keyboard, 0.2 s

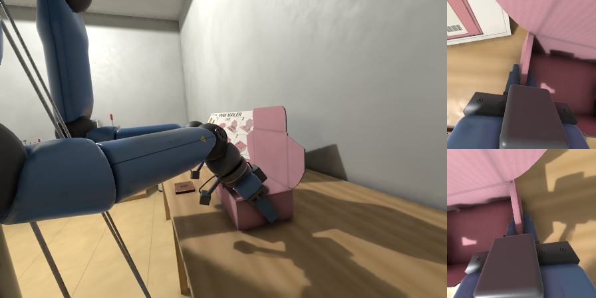R 92 237 434, 56 82 14, 26 -1 -97, 14. L 37 236 636, 56 81 16, 27 0 -96, 14. Base. Camera 264, -1 18 98, 100 7 0

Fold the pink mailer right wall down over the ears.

R> a5 w2 e1 z14 L> a1 w2 e1 z14
